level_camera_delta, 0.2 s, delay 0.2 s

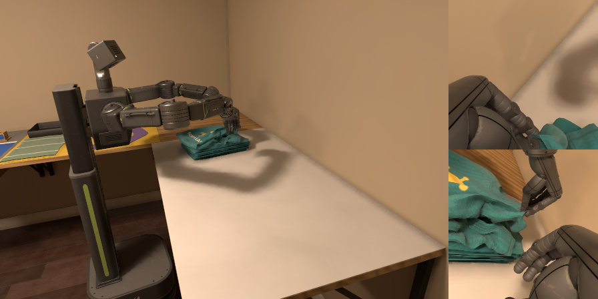R 6 429 1325, 4 99 13, 31 -14 94, 26, tips 12 20 104, 18 59 106, 4 58 105, -10 59 102, -23 61 92. L 38 446 1506, 14 99 0, -99 14 -8, 0, tips 13 -30 103, 18 -39 104, 3 -37 105, -10 -38 103, -23 -40 92. Base. Camera 601, -2 37 93, 100 5 0

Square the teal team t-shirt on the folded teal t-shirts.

R500500500500500500499t500500500l500500500 L521526484499491506500t504472486i497517491m502507496r500500500l500500500
